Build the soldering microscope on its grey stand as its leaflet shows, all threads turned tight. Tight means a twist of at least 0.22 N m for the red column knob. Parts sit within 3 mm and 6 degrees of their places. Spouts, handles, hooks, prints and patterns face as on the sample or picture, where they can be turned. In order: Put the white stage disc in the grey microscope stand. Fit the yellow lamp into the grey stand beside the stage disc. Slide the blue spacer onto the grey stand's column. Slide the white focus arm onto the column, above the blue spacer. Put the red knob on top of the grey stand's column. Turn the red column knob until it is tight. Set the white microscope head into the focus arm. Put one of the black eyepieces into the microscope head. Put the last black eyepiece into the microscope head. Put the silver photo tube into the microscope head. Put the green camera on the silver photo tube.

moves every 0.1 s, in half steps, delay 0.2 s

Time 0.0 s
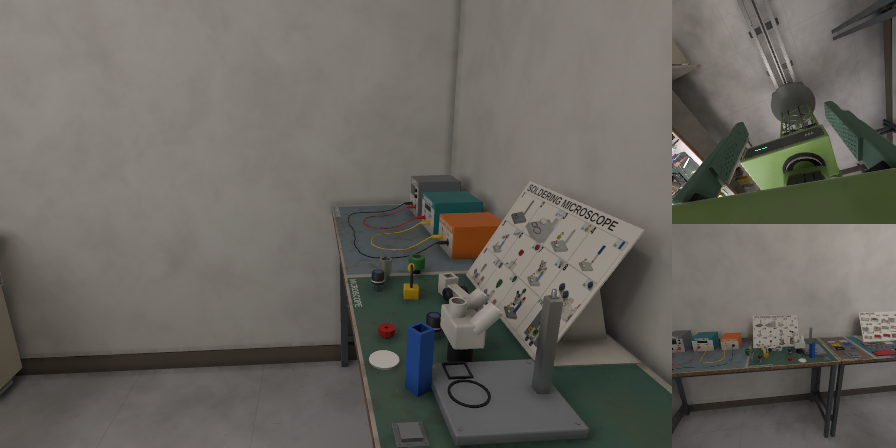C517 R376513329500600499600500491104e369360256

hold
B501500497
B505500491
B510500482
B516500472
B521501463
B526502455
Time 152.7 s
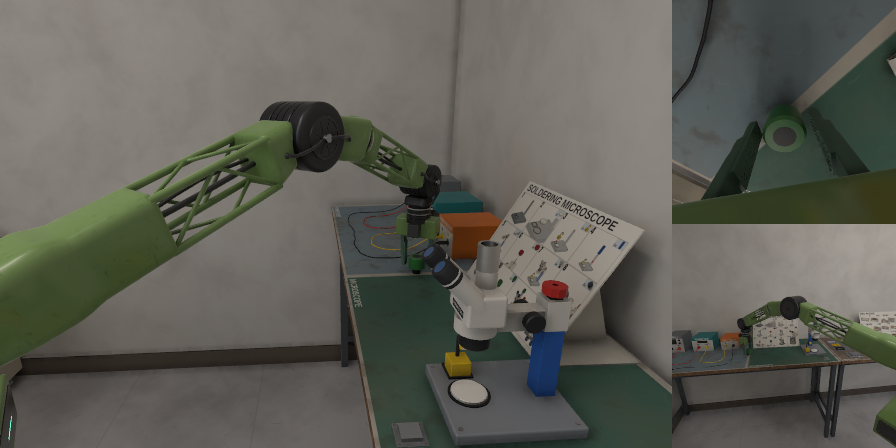C517 R558623534500600500588500452062e486522452

hold
hold
hold
hold
R500480496
R501458489
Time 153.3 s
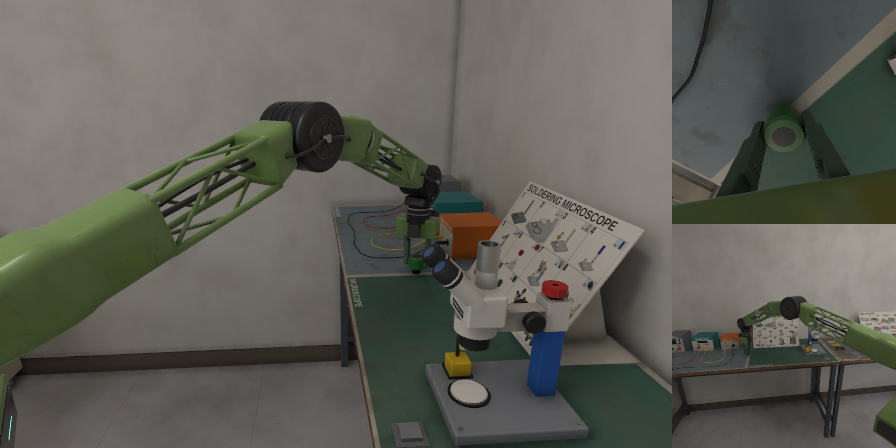C517 R558623534500600500588500452044e486522452

R499436464
R499428436
R500426410
R500434396
R499442389
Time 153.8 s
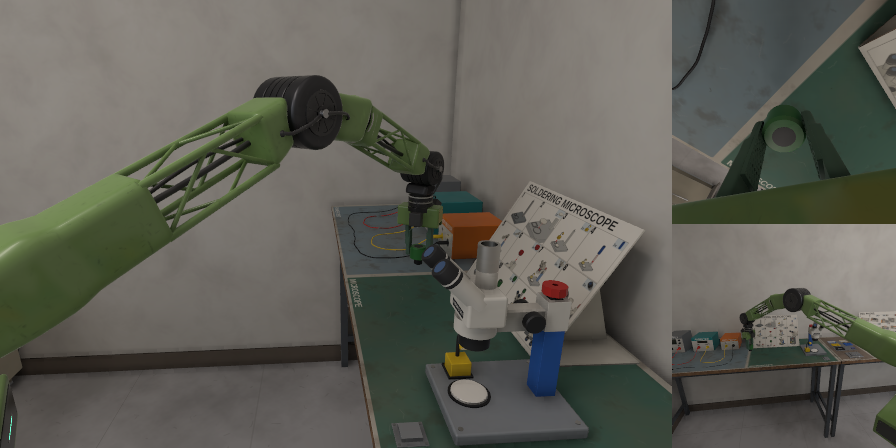C517 R558611526500600500588500452044e484508446

R497440388
R499442389
R499442387
R499442387
R499442389500498500500
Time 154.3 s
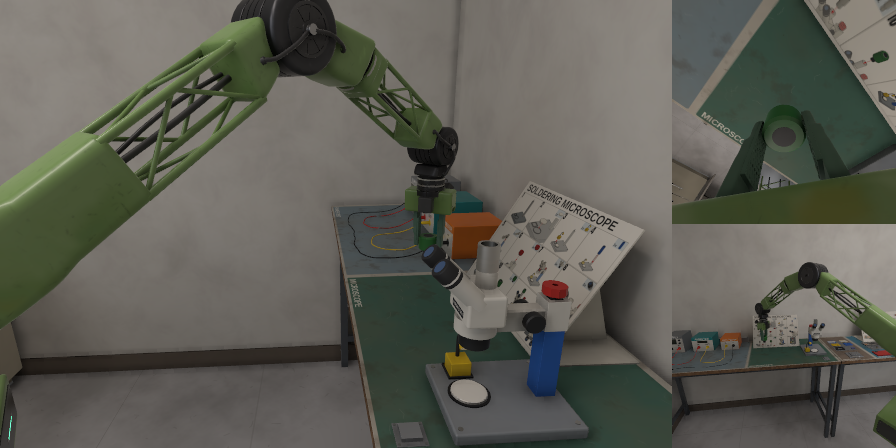C517 R557594497500600501588500452044e482479426

R499444389
R501442388
R501442388
R499442387
R499442389
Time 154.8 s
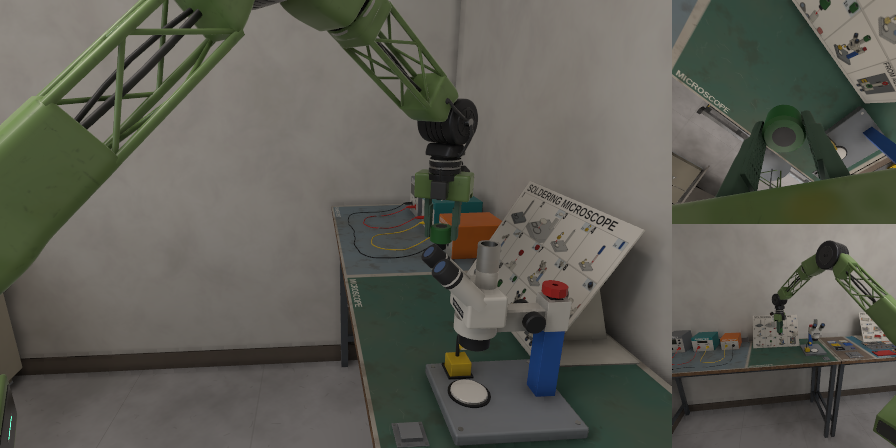C517 R557579466501600501588500453044e477457405

R499442389
R500444390
R500442390
R499442389
R499444389
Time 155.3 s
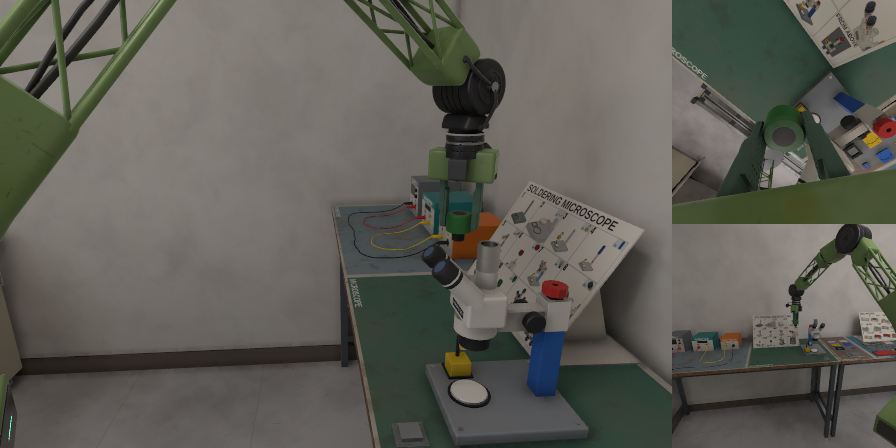C517 R557563435500600501588500453044e470441384

R500448394
R501458403
R500478423
R500500447
R501514474
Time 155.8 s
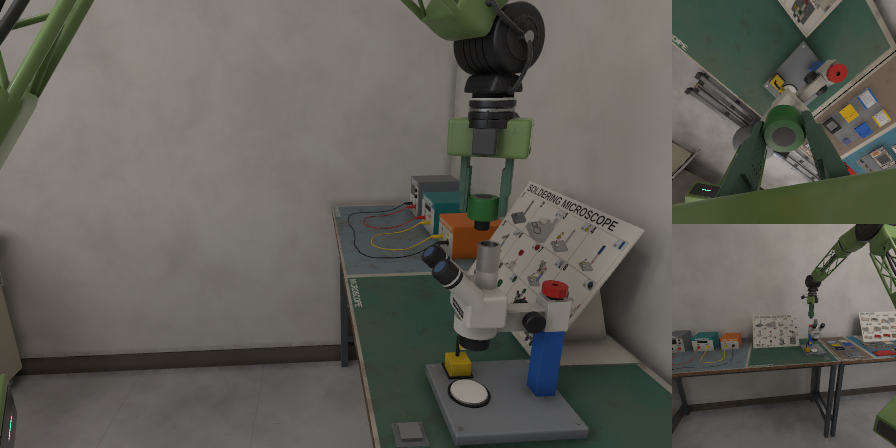C517 R557549406500600501588500453044e463431366

R500514491
hold
hold
hold
hold
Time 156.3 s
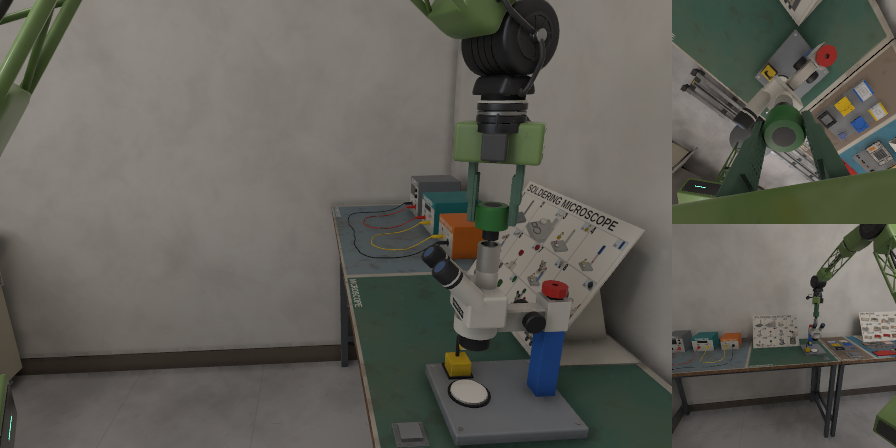C517 R557551399500600500588500453044e463430362

hold
R500504500
R500510500
R500512500
R499510502
R499510502
R500510500
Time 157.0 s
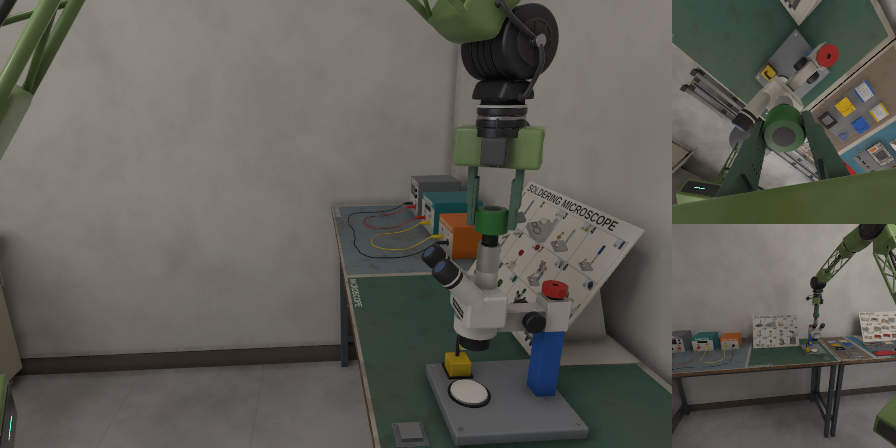C517 R557553399500600500588500453044e463430363

R503510499
R502510501
R500510500
R500510500501500498500
R500510500
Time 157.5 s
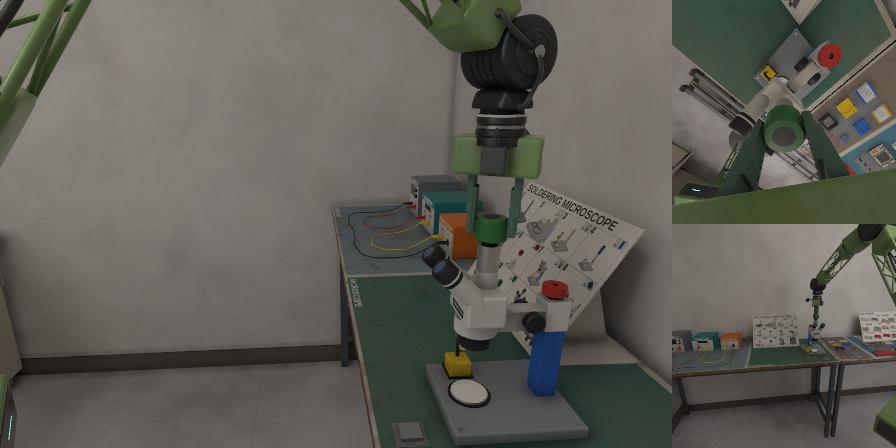C517 R557556399500600500588500453044e465431363

R500508500
R500504500
hold
hold
R500502500500500500517
hold
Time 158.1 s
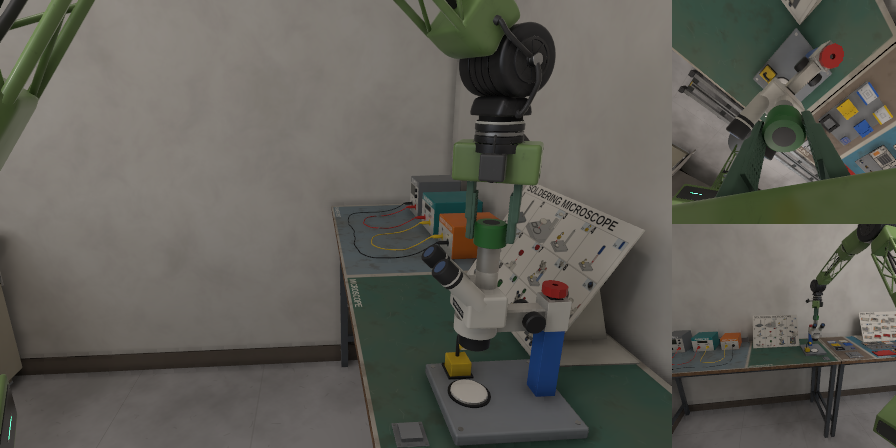C517 R557557399501600501588500453044e465431363

R500500500
hold
hold
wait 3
R500486500500500500540
R500468500500500500540
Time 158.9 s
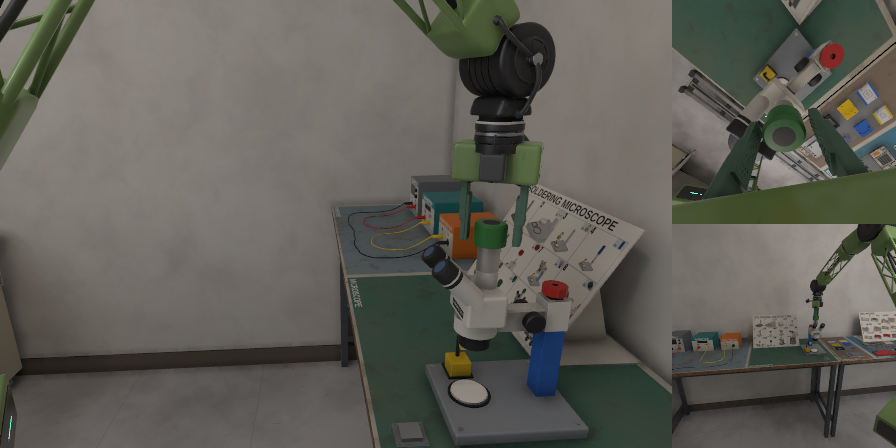C517 R557557399501600501588500453061e465431363

R498452499500500500540
R500444500500500500531
R500434500
R501428498
R499436497
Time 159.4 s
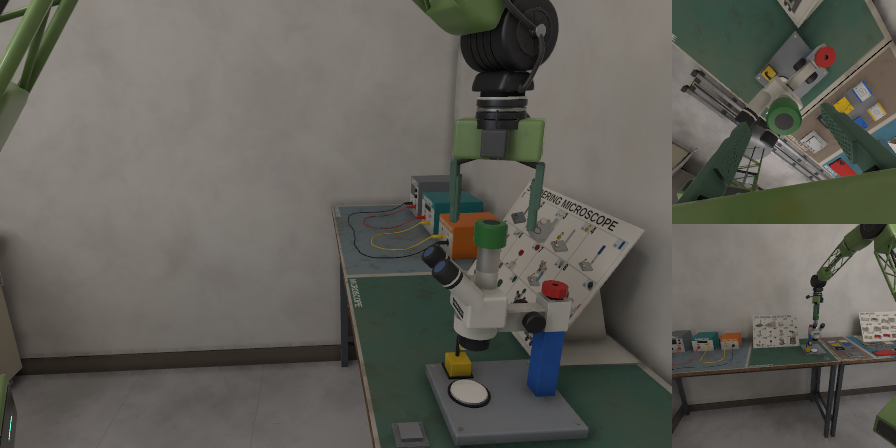C517 R557548399501600501588500453101e461429362

R500454500
R499474502
R502486501
R500492500
hold
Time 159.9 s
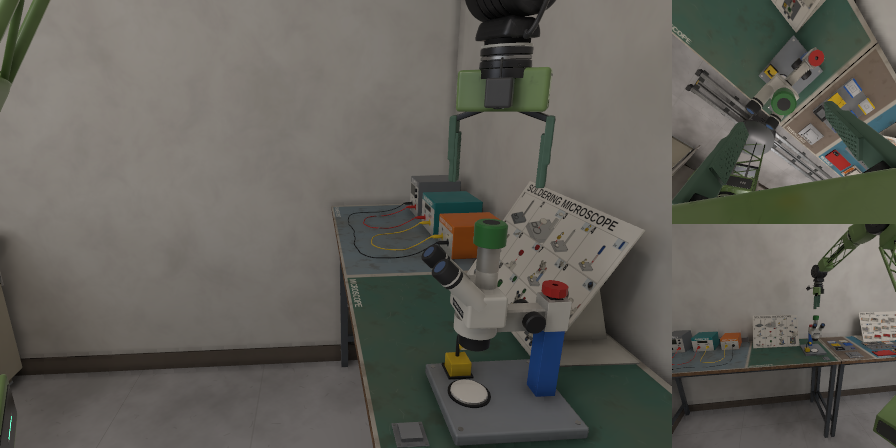C517 R556533399501600501588500453104e456426360

hold
hold
hold
hold
hold
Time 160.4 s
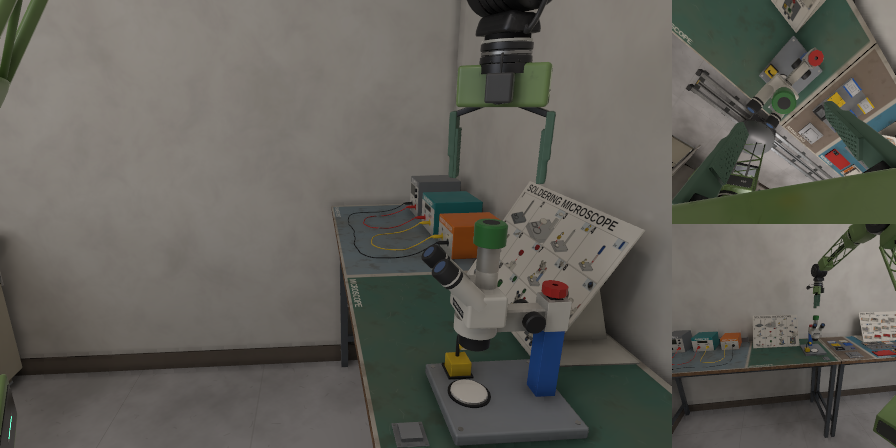C517 R556532399501600501588500453104e456425360

hold
hold
hold
hold
hold
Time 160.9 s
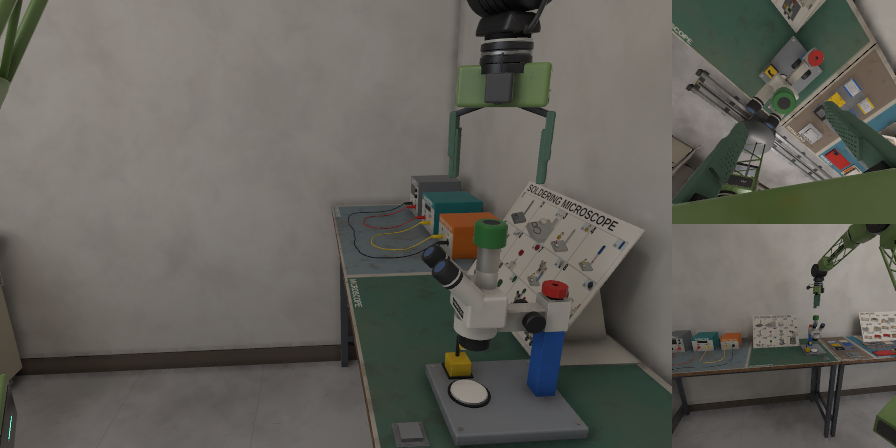C517 R556532399501600501588500453104e456425360

done
